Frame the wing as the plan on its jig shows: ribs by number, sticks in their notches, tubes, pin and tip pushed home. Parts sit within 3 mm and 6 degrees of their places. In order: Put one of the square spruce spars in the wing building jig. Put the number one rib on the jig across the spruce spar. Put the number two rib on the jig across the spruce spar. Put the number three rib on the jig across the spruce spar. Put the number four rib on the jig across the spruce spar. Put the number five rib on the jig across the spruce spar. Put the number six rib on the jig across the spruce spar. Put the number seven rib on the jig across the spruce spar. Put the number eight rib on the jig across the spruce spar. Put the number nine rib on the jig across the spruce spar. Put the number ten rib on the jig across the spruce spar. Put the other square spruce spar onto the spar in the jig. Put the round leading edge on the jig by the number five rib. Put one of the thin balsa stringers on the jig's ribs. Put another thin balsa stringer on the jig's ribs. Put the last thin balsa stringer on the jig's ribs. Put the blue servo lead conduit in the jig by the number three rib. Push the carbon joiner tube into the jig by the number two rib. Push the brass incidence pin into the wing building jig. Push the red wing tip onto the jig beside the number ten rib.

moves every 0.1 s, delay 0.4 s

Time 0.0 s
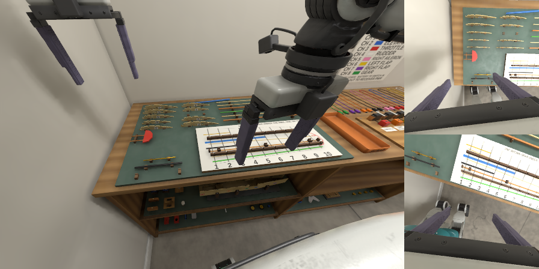C544 R536564296500600500596500529128e610510289 L435538340500600500596500529128e435500270 E483544

hold
R500497500 L500497500e500497500
R500490500e500490500 L500490500e500490500
R500482500e500483500 L500482500e501484501
R500477500e500479500 L500477500e506485504
R500476500e499478500 L500476500e508486505
R500478500e500478500 L500478501e503481502
R500484500e501480500 L500484500e492472495
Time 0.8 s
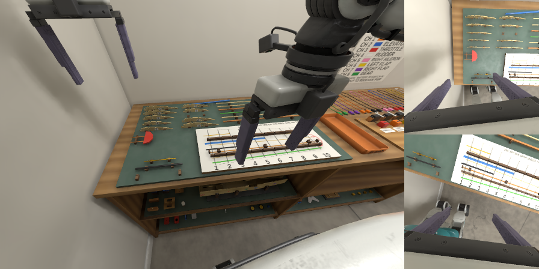C544 R536564296500600500596500529128e610511289 L435537340500600500596500529128e435501270 E483544

R500493500e501489500 L500492500e492480495
Le497495498
hold
hold
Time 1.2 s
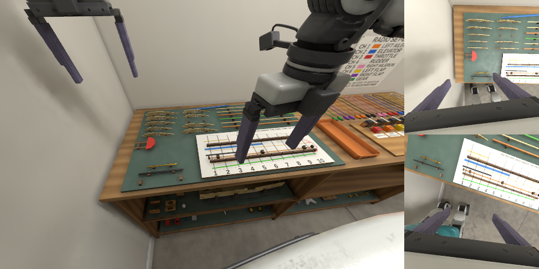C544 R536563296500600500596500529128e610511289 L435537340500600500596500529128e437503272 E483544

hold
hold
B500500497
B500500491
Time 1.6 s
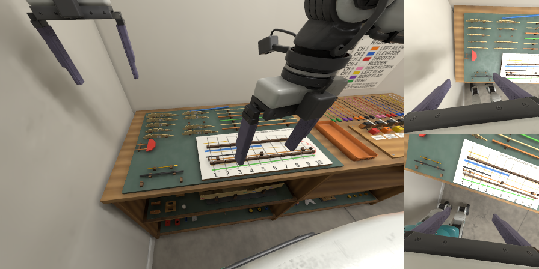C544 R536564296500600500596500529128e610510289 L435538340500600500596500529128e435500270 E483544

B500500483
B500500475
L501500500 B500500468
B500500461
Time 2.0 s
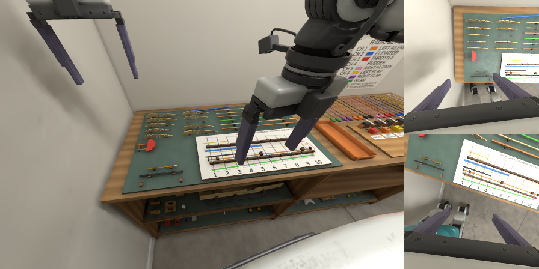C544 R536564296500600500596500529128e610510289 L435538340500600500596500529128e435500270 E483544

R501500499 B500500454
L501500501 B500500447
B500500442
L501500500 B500500437
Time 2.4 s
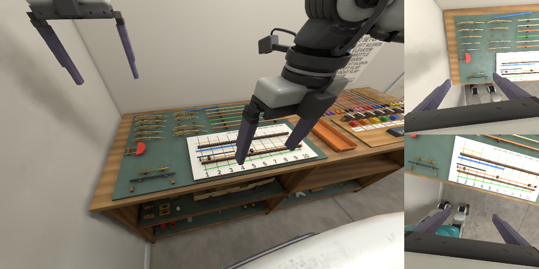C544 R536564296500600500596500529128e609510291 L435538340500600500596500529128e434500269 E483544

B500500432
B500500428
B500500425
B500500423
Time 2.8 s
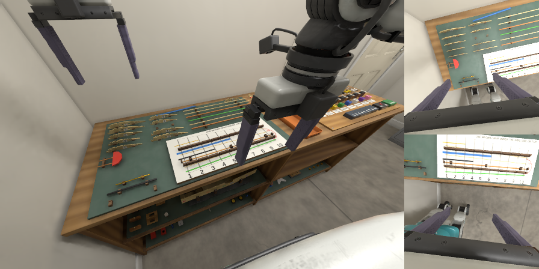C544 R537564296500600500596500529128e608510291 L435538340500600500596500529128e435501269 E483544

B500500421
B500500419
B500500418
R501499500 B500500419
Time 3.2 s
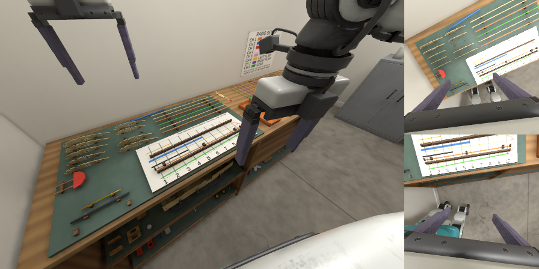C544 R537564296500600500596500529128e608510292 L435538340500600500596500529128e434501269 E483544

B500500420
R500500500 B500500422
B500500424
B500500428
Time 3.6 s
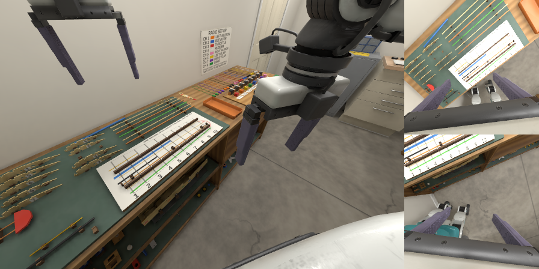C544 R537564296500600500596500529128e608510292 L435538340500600500596500529128e434501269 E483544

B500500432
B500500436
B500500440
B500500446
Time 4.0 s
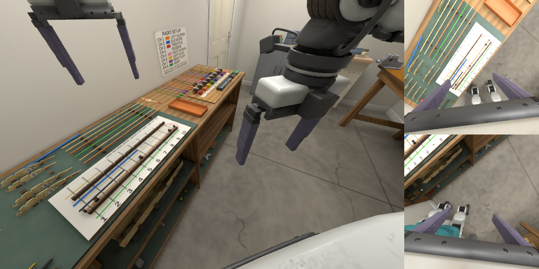C544 R537564296500600500596500529128e608511292 L435538340500600500596500529128e434501269 E483544

B500500453
R499500500 B500500460
B500500466
L499500500 B500500473
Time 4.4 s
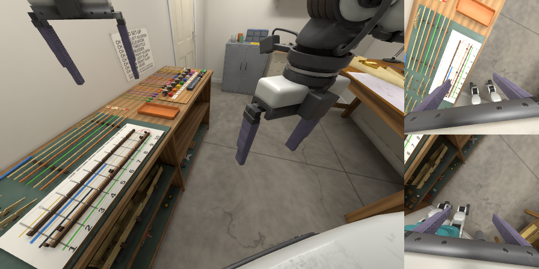C544 R537564296500600500596500529128e609511291 L435538340500600500596500529128e435501270 E483544

B500500481
B500500489
R499500500 L499500500 B501500496
B507500499
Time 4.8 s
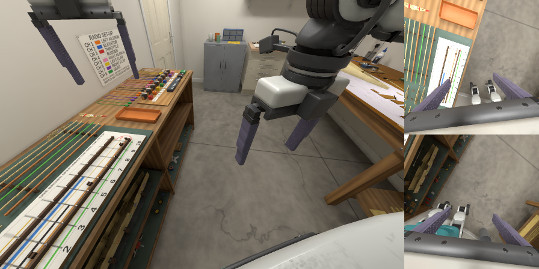C544 R537564296500600500596500529128e609510290 L435538340500600500596500529128e436501270 E483544

B517500500
R499500502 B529500500
B540500500
B549500499
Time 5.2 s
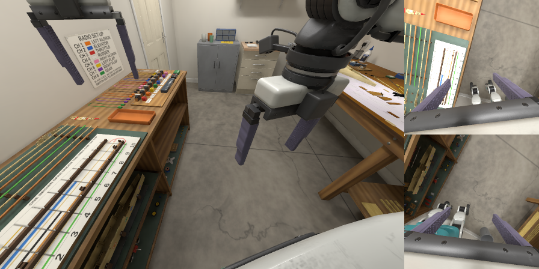C544 R536564296500600500596500529128e610510289 L435538340500600500596500529128e435500271 E483544

B556500499
B561500499
B563500499
B564500499
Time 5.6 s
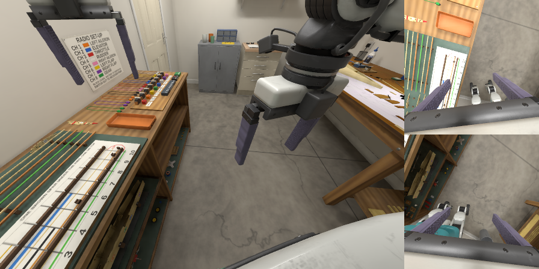C544 R536564296500600500596500529128e611510287 L435538340500600500596500529128e436500268 E483544

B563500499
B559500499
B553500500
B546500500
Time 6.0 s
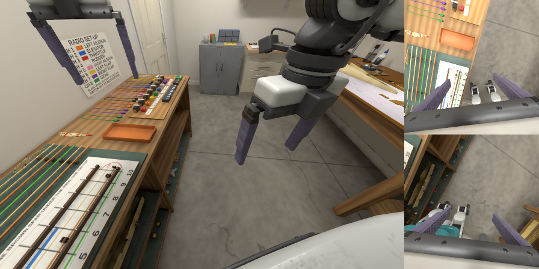C544 R536564296500600500596500529128e611510286 L435538340500600500596500529128e436500267 E483544

B538500500
B527500499
B516500499
B505500502
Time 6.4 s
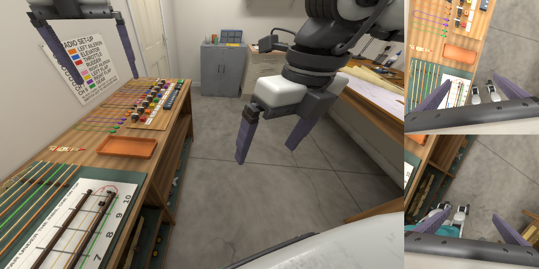C544 R536564296500600500596500529128e611510286 L435538340500600500596500529128e436500268 E483544

B500500512
B499500528
L498500500 B500500544
L497501500 B500500556
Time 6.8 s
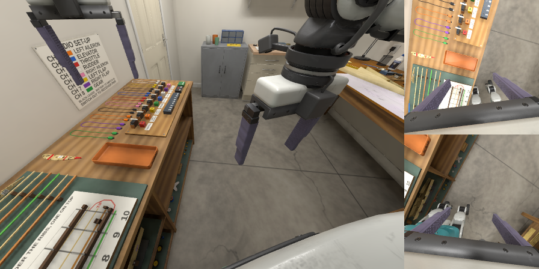C544 R536564296500600500596500529128e610510288 L435538340500600500596500529128e436500270 E483544

R499500500 B500500564
R499500500 L499499499 B500500566
B501500562
B501500553
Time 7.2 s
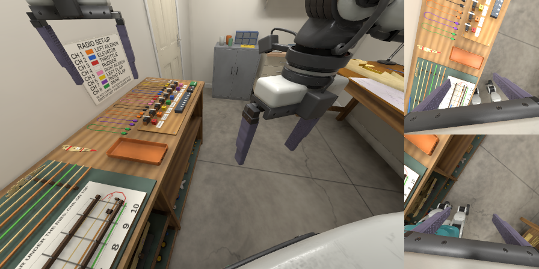C544 R536564296500600500596500529128e611510287 L435538340500600500596500529128e436499272 E483544

R501500500 B500500540
L502500500 B500500525
hold
R501500500 L502501501
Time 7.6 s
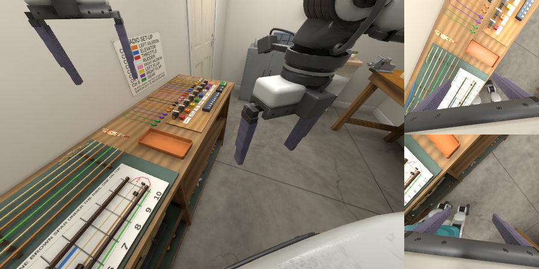C544 R536564297500600500596500529128e611510287 L435538340500600500596500529128e436499271 E483544

hold
hold
hold
hold
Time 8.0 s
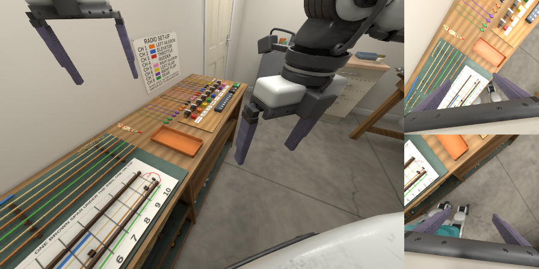C544 R536564297500600500596500529128e610510289 L435538340500600500596500529128e435499270 E483544

hold
E504500
E522502
E552505
E586509
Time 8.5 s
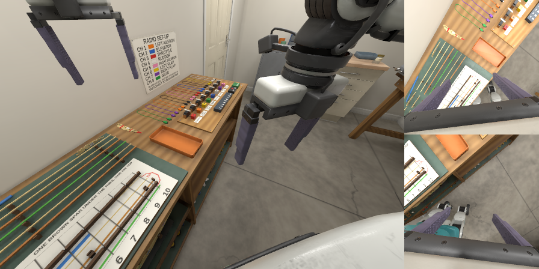C544 R536564296500600500596500529128e610510289 L435538340500600500596500529128e435500270 E483544

E613512
E628513
E628513
E612511
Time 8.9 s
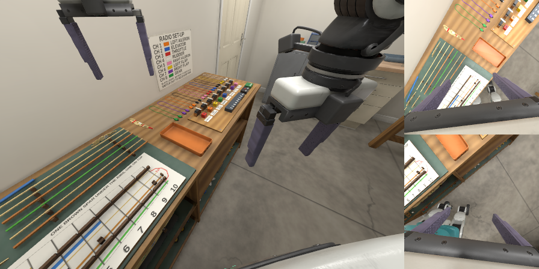C545 R545564291500600500599500516128e617510274 L450538347500600500599500516128e441499278 E490544

E583508
hold
hold
hold
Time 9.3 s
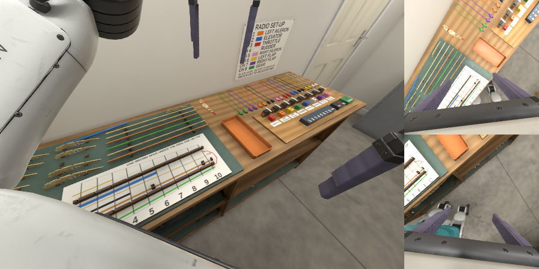C548 R572562259500600500593500463128e625509207 L520536355500600500593500463128e477498301 E521547

hold
hold
hold
hold
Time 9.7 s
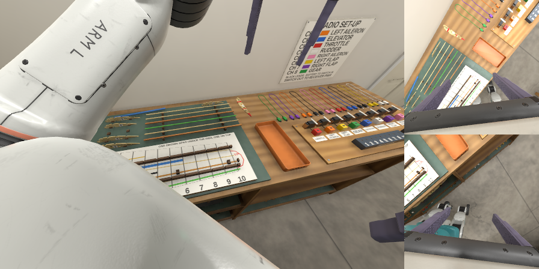C549 R577562242500600500583500444128e618508180 L547536348500600500583500444128e494498304 E534549

hold
L498503501499500500500
L495510502497500501500
L490518503495501503500
L486525504493502504500
L482531503492502504500
L478536502491503504500e475509525
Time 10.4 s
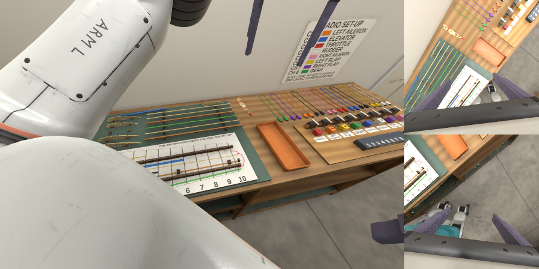C549 R577562242500600500583500444128e618508180 L547537348500600499583499444128e493497305 E534549

L475538500490504503500e472515528
L473539498490505503500e470518527
L472537496490506502500e468520525
L472535495492508500500e464521524
